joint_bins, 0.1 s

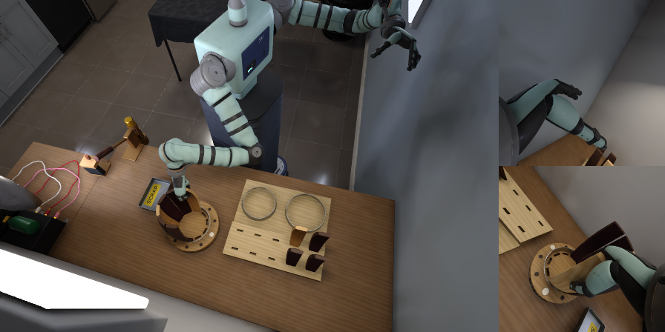R joints 51 15 110 135 22 -138 -11, 128 -560 197, -4 14 -99, 46 -88 -14, 8, tips 12 25 104, 17 46 105, 3 46 105. L joints 74 38 -27 92 87 -52 94, 540 -20 603, -4 -98 -22, -99 7 -15, 81, tips 13 10 103, 18 -89 104, 3 -89 105. Torso joints 382. Base. Camera 581 -717 1115, -31 37 -88, 82 57 -5

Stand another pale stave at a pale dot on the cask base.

127 127 128 128 128 129 128 0 128 127 128 128 129 128 128 128 128 128 128 128 128 128 128 128 255 128 128 128 128 128 128 128 128 128 128 128 128 128
